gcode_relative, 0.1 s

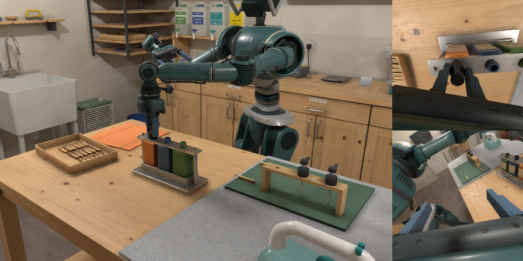R 393 -54 316, -36 88 -32, 93 31 -22, 110. L 607 300 148, 0 0 -100, -23 97 0, 31. Base. Camera 883 1449 565, -33 -88 -33, -93 36 -1

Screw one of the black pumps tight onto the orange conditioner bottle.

T2 G91 G1 X0.0 Y0.0 Z0.0 A0.0 B0.0 C0.0 S21.7
